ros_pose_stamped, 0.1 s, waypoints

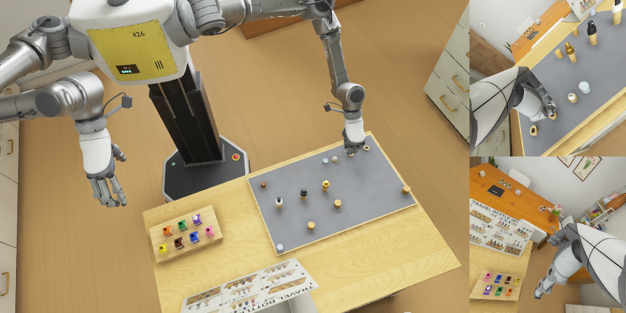R 562 11 548, 0 0 -100, 100 0 0, 104, tips 9 -10 133, 25 112 135, 7 113 135, -11 113 131. L 276 696 66, 0 0 -100, -99 -11 0, 1, tips 16 -37 134, 17 -63 136, 7 -48 72, -11 -44 63. Base. Camera 951 365 1253, -51 -9 -86, 5 99 -13
right_pose: {position: {x: 0.5618, y: 0.0112, z: 0.5478}, orientation: {x: 0.707, y: 0.707, z: -0.002, w: 0.000}}
right_gripper: {position: 0.1037}
right_thumb: {thumb_x: 0.0088, thumb_y: -0.0100, thumb_z: 0.1331}
right_index: {index_x: 0.0249, index_y: 0.1122, index_z: 0.1349}
right_middle: {middle_x: 0.0065, middle_y: 0.1127, middle_z: 0.1353}
right_ring: {ring_x: -0.0114, ring_y: 0.1131, ring_z: 0.1313}
left_pose: {position: {x: 0.2762, y: 0.6961, z: 0.0665}, orientation: {x: -0.744, y: 0.668, z: -0.001, w: 0.001}}
left_gripper: {position: 0.0014}
left_thumb: {thumb_x: 0.0164, thumb_y: -0.0375, thumb_z: 0.1342}
left_index: {index_x: 0.0169, index_y: -0.0626, index_z: 0.1359}
left_middle: {middle_x: 0.0068, middle_y: -0.0475, middle_z: 0.0717}
left_ring: {ring_x: -0.0107, ring_y: -0.0444, ring_z: 0.0628}
base: {forward: 0.0000, left: 0.0000, turn_left: 0.000}

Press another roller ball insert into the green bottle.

right_pose: {position: {x: 0.5621, y: 0.0112, z: 0.5477}, orientation: {x: 0.707, y: 0.707, z: -0.001, w: 0.000}}
left_pose: {position: {x: 0.3115, y: 0.6021, z: 0.0829}, orientation: {x: -0.696, y: 0.718, z: -0.001, w: -0.003}}
left_gripper: {position: 0.0002}
left_thumb: {thumb_x: 0.0182, thumb_y: -0.0571, thumb_z: 0.1273}
left_index: {index_x: 0.0208, index_y: -0.0426, index_z: 0.1279}
left_middle: {middle_x: 0.0069, middle_y: -0.0486, middle_z: 0.0678}
left_ring: {ring_x: -0.0108, ring_y: -0.0463, ring_z: 0.0602}
base: {forward: -0.0001, left: 0.0003, turn_left: 0.000}
